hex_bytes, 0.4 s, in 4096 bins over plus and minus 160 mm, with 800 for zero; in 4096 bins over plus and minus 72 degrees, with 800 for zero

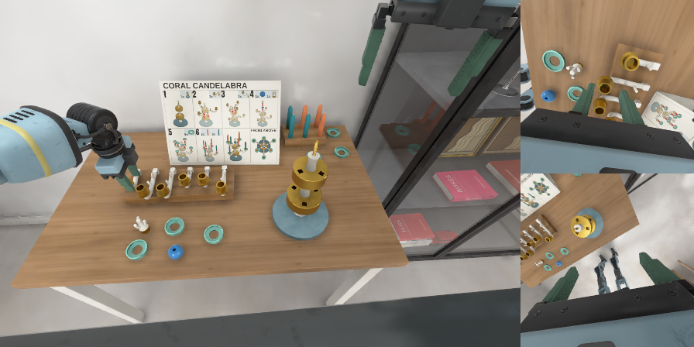R 209 161 314, 1 100 0, 97 -1 -25, 110. L -368 520 428, -1 100 3, -5 -3 100, 44. Base. Camera 663, 0 75 66, 100 0 0

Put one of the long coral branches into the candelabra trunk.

8008008008008008000007FE8048208017FE7F5993800800800
